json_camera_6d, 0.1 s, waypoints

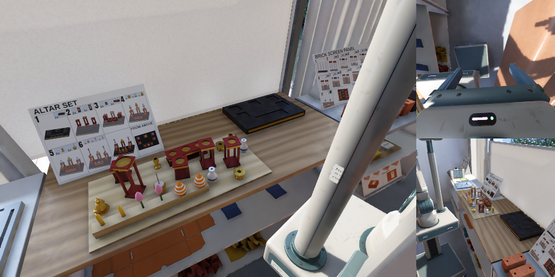R 721 124 324, 6 80 60, 62 44 -65, 110. Base. Camera 587, -6 -80 -60
{"arm": {"position": [0.721, 0.124, 0.324], "rotation": [0.779, -0.412, 0.473, 0.625, 0.439, -0.646], "gripper": 0.110}, "base": [0.000, 0.000, 0.000]}

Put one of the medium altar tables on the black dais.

{"arm": {"position": [0.721, 0.124, 0.323], "rotation": [0.779, -0.412, 0.473, 0.624, 0.439, -0.646], "gripper": 0.110}, "base": [0.004, 0.000, 0.080]}
